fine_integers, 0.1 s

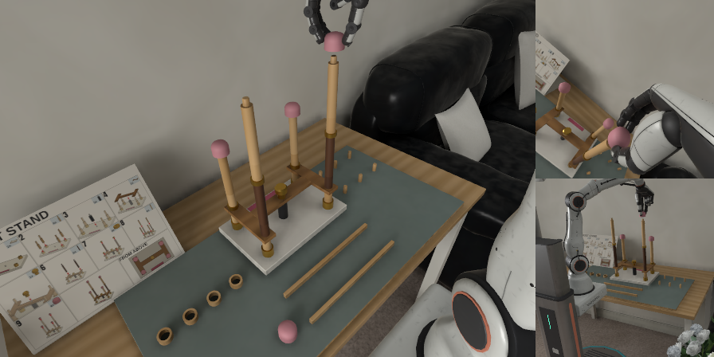R 555 -209 553, 0 0 -100, 99 13 0, 36, tips 21 37 176, 34 94 178, 9 94 178, -15 61 79, -31 60 72. Base. Camera 84 351 781, 62 -45 -65, -65 -76 -9
55478,-20882,55260,-20741,-23589,3,3572,2130,3699,17626,3376,9401,17752,865,9400,17796,-1472,6106,7920,-3118,5974,7225,0,0,0

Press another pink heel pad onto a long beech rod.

55503,-20991,54303,-20584,-23618,73,2087,2241,5327,17245,3273,8639,17570,814,8534,17464,-1509,6161,7870,-3018,5905,7207,-4,6,2
